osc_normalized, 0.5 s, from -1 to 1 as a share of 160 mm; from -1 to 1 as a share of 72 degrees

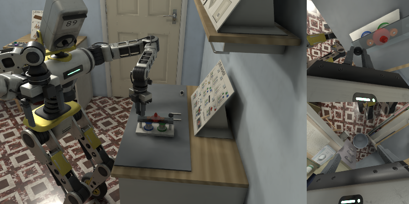R 278 -292 1080, 0 0 -100, 0 100 0, 110. L 366 151 875, 0 1 -100, 97 -25 0, 24. Base. Camera 922 -746 1539, -41 76 -50, 87 49 2

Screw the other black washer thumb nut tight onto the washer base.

[0.000, 0.000, 0.000, 0.000, 0.000, 0.000, -1.00, 0.000, 0.000, 0.000, 0.000, 0.003, -0.713, 0.99, 0.000, 0.000, 0.000]
